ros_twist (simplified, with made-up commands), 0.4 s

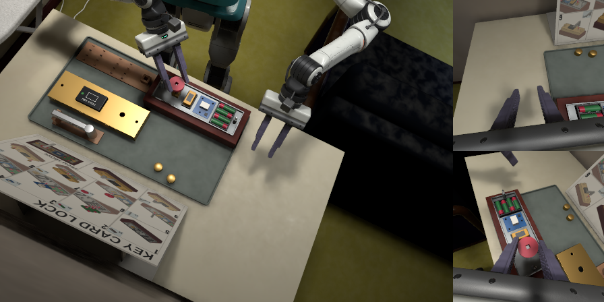R 460 20 129, 39 41 -82, 73 -68 0, 45. L 591 309 126, 56 -10 -83, -17 -99 0, 41. Base. Camera 944 121 1044, -33 9 -94, -21 96 16

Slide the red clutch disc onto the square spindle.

right_twist: {linear: {x: 0.002, y: 0.001, z: -0.025}, angular: {x: 0.00, y: 0.00, z: 0.00}}
right_gripper: {position: 0.039}
left_twist: {linear: {x: 0.000, y: 0.000, z: 0.000}, angular: {x: 0.00, y: 0.00, z: 0.00}}
left_gripper: {position: 0.041}
cmd_vel: {linear: {x: 0.000, y: 0.000}, angular: {z: 0.000}}
